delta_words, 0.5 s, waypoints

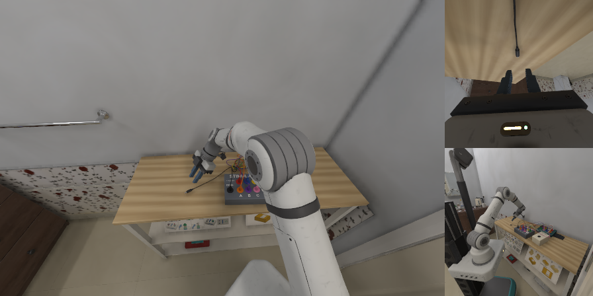R -132 569 405, -52 79 -32, 55 3 -83, 28. Base. Head 46 43. Camera 663, 0 68 73, 100 0 0

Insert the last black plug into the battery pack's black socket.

R left 1 down 32 away 3 tipnear 5 cw 2 tipleft 5
